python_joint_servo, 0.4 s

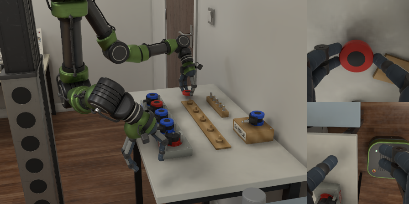R joints 75 -19 131 48 -98 114, 249 -450 973, 14 1 -99, -99 -9 -14, 62, tips 0 -40 146, 12 39 147, -12 39 146. L joints 15 20 73 40 -93 92, 593 287 877, 0 0 -100, 25 -97 0, 45, tips 0 30 145, 12 -31 147, -12 -32 147. Torso joints 712. Base. Camera 108 -1292 1510, 18 91 -39, 98 -20 -3
right.servo_j([1.302, -0.323, 2.293, 0.830, -1.707, 1.984])
right.gripper.move(0.062)
right.move_thumb(0.000, -0.040, 0.146)
right.move_index(0.012, 0.039, 0.147)
right.move_middle(-0.012, 0.039, 0.146)
left.servo_j([0.265, 0.356, 1.283, 0.697, -1.627, 1.605])
left.gripper.move(0.045)
left.move_thumb(0.000, 0.030, 0.145)
left.move_index(0.012, -0.031, 0.147)
left.move_middle(-0.012, -0.032, 0.147)
torso.move(0.712)
base.move(0.000, 0.000, 0.000)

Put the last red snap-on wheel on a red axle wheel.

right.move_index(0.012, 0.040, 0.147)
left.servo_j([0.085, 0.216, 1.593, 0.703, -1.681, 1.811])
left.gripper.move(0.031)
left.move_thumb(0.000, 0.027, 0.144)
left.move_index(0.012, -0.028, 0.146)
left.move_middle(-0.012, -0.028, 0.146)
